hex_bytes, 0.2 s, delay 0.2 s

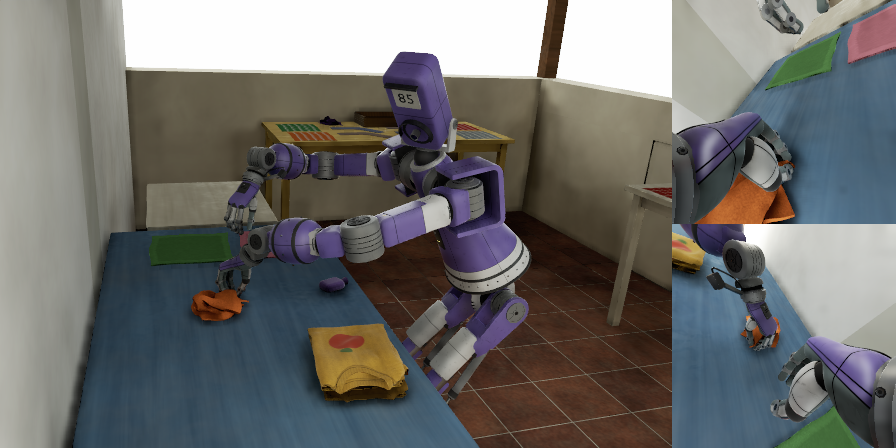R -249 618 1725, 0 100 0, -50 0 -87, 30, tips 15 25 124, 21 69 126, 4 69 125, -12 70 122. L -248 747 1545, -4 100 2, 85 4 -52, 4, tips 16 -41 121, 21 -60 124, 4 -61 124, -12 -59 121. Base. Camera 1560, 1 32 95, 100 -5 0

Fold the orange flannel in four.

800800800800800800B0B80080080080080080080080080080080080080580F7FA800800800D5D8007FE8077FF80F7FA80081A80580180F809800800800
